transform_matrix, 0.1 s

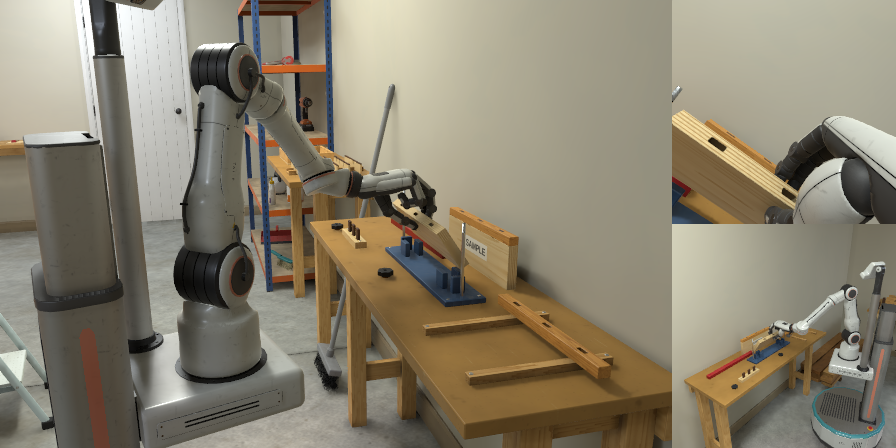R 649 181 153, 58 -17 -80, 77 -22 60, 18, tips 22 45 175, 33 84 178, 8 84 177, -15 61 80, -31 59 72. Base. Camera -217 -991 511, 46 86 -25, 88 -47 -2
matrix: 0.278 0.767 0.578 0.649 0.961 -0.218 -0.173 0.181 -0.007 0.604 -0.797 0.153; gripper: 0.018; thumb: 0.022 0.045 0.175; index: 0.033 0.084 0.178; middle: 0.008 0.084 0.177; ring: -0.015 0.061 0.080; little: -0.031 0.059 0.072
base: 0.000 0.000 0.000

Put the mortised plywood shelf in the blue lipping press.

matrix: 0.277 0.849 0.451 0.654 0.961 -0.241 -0.136 0.180 -0.007 0.471 -0.882 0.163; gripper: 0.003; thumb: 0.024 0.073 0.166; index: 0.031 0.071 0.173; middle: 0.008 0.071 0.170; ring: -0.015 0.062 0.079; little: -0.030 0.059 0.073
